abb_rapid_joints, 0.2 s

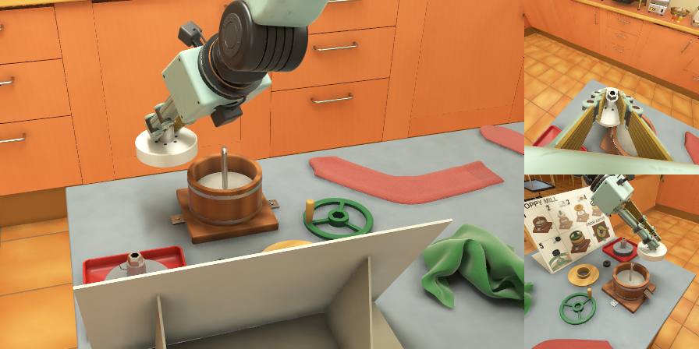R joints -35 42 110 27 -22 -16, 861 515 194, 69 28 -67, 37 -93 0, 27. Torso joints 156. Camera -110 643 706, 81 -25 -53, -29 -96 1
MoveAbsJ [-35.1,42.2,109.9,26.8,-21.9,-16.0], vmax, fine, tool0;
g_MoveTo 27.0;
Set_torso [155.8];

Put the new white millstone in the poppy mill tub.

MoveAbsJ [-32.2,38.8,113.8,17.7,-22.0,-10.7], vmax, fine, tool0;
g_MoveTo 14.6;
